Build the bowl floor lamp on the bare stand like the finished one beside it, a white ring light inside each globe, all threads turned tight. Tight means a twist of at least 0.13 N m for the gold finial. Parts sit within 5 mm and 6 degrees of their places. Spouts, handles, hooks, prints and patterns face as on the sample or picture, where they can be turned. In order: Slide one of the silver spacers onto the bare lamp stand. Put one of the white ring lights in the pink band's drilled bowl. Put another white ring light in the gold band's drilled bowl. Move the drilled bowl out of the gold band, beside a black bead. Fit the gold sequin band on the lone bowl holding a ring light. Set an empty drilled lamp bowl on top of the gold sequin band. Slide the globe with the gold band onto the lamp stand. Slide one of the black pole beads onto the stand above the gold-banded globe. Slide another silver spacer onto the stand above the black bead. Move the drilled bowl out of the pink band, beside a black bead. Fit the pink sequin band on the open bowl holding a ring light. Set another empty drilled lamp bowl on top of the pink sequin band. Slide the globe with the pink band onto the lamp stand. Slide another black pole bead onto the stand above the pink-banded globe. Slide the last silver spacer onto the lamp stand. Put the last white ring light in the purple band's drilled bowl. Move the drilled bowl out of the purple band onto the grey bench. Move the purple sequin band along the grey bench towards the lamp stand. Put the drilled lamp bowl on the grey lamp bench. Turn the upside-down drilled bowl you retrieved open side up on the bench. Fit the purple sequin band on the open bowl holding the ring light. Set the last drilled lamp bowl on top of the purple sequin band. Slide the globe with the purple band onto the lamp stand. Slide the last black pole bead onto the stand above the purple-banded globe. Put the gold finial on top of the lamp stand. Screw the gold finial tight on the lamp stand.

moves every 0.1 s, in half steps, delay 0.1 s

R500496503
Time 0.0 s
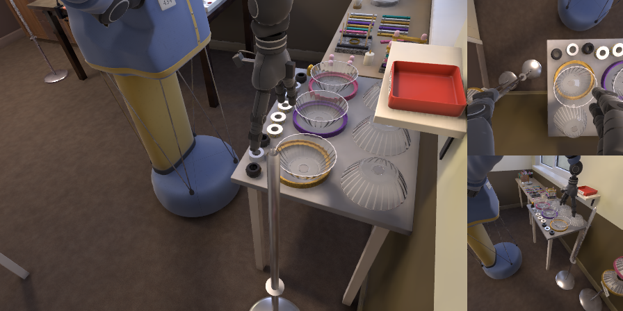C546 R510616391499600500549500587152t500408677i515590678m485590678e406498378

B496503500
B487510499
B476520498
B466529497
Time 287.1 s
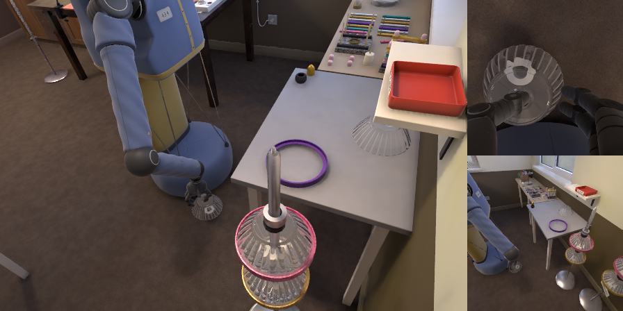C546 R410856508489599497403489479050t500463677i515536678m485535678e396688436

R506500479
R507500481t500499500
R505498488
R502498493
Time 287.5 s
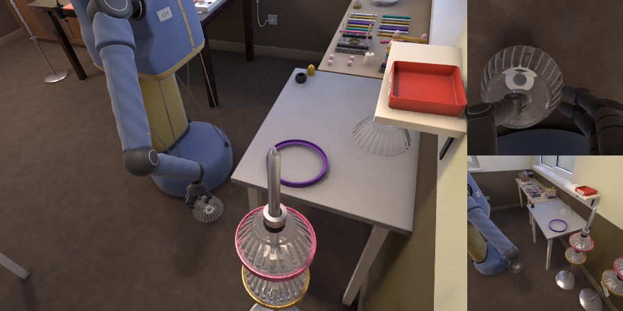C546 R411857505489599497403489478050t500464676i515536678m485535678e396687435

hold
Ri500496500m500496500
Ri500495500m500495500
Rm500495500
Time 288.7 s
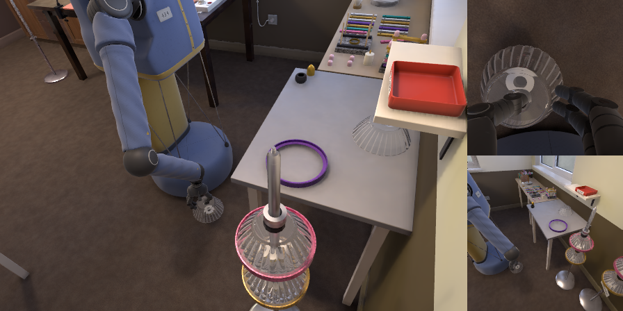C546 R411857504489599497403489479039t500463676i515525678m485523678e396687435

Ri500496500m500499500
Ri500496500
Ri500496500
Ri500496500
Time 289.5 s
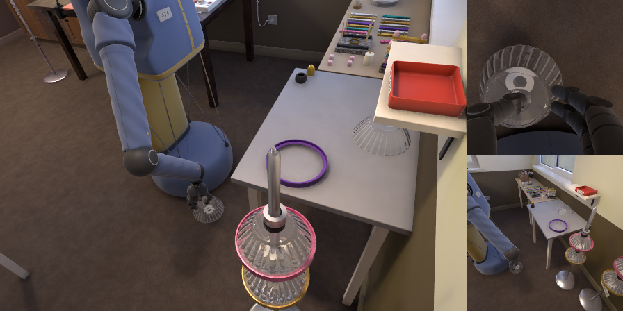C546 R411857504489599497403489479034t500463676i515519678m485520678e396687435

Ri500494498m500493498
hold
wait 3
R501500501
hold
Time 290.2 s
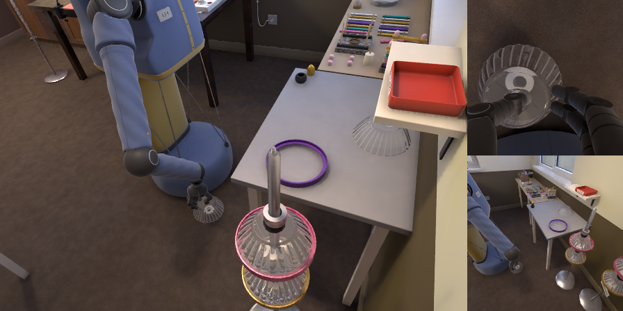C546 R411857504489599497403488479033t500464676i515519678m485519678e396687435

R500500500
hold
hold
R500490500
R500476500
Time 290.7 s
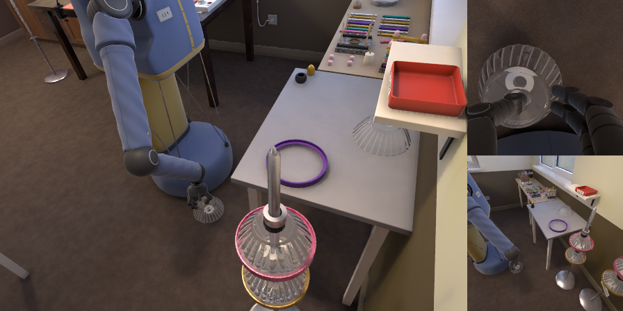C546 R411857504488599497403488478033t500464676i515519678m485519678e396687435

R500454500
R503438500
R514430501500504500500
R524430503501510501500
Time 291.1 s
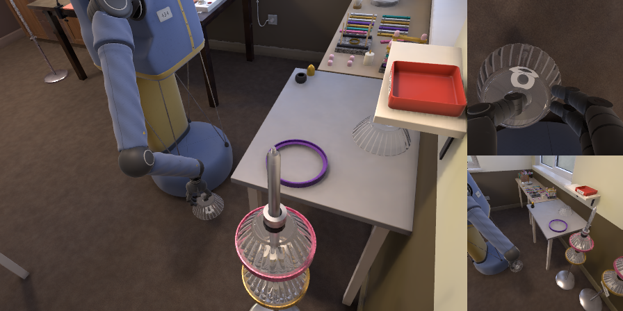C546 R411847504489599497403489479032t500464676i515519678m485519678e394682431

R540422502500516503500e506468476
R545416503500520503500e511468477
R554412503500522503500e516468478
R551412503500522503500e515470481
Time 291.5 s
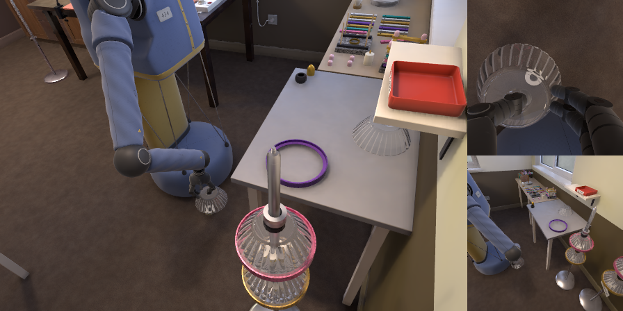C546 R420830504488599499401488491032t500464676i515519678m485519678e394675425

R554408503500522503500
R552410502500522503500
R555410502498522504500
R552410505500522506500
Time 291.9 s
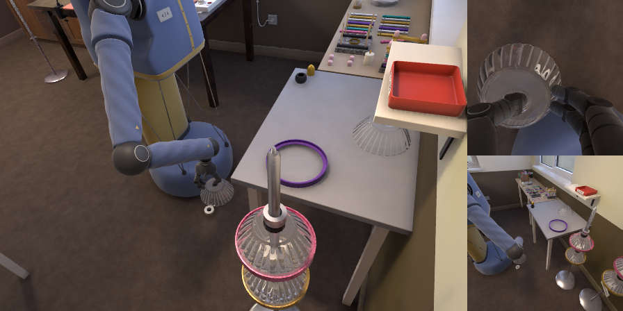C546 R431811504487599501401487507032t500464676i515519678m485519678e397668421

R552408508501522504500e536466487
R549406507500522503500e535462485
R549408510500522503500e535464488
R547406511500522503500e535466491
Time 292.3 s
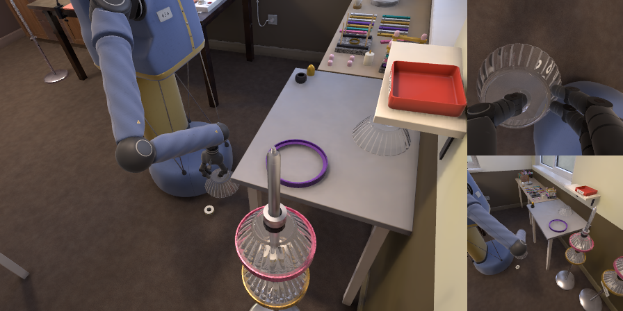C546 R442792505485599504404485523032t500464676i515519678m485519678e404661418

R545406511500522503500e536464490
R543406513500522503500e536462490
R543406515500522503500e535462491
R541406517501522501500e533460492
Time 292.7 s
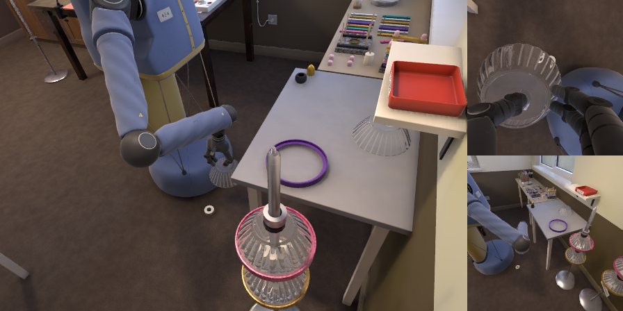C546 R451772508485599506409484538032t500464676i515519678m485519678e411653415

R538406519501522501500
R537404521500524503500
R537404521500524503500
R535404522500522500500
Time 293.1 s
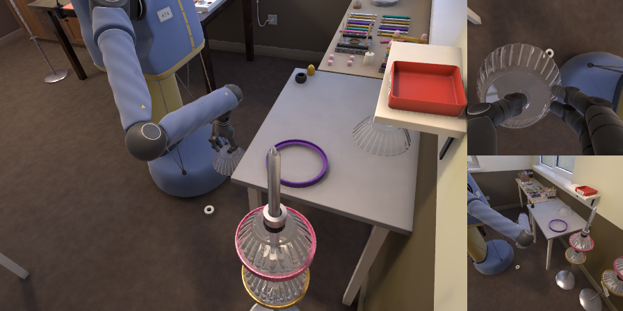C546 R459752511486599509417483553032t500464676i515519678m485519678e418645414

R532404525500522500500
R531404526500524500500e541448498
R531404526500524503500e544444499
R531404526501522501500e543438500
